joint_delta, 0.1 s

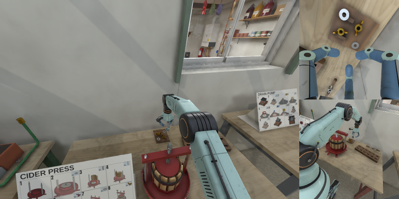R joints 4 49 51 0 70 1, 640 -47 89, 0 -1 -100, 100 -8 0, 36, tips 0 -31 136, 20 12 132, -21 12 132. Torso joints 199. Base. Camera 66 193 693, 85 -16 -50, -18 -98 0

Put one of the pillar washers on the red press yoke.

R504548452506494414499t500506497i501501501m499501501 B500500500
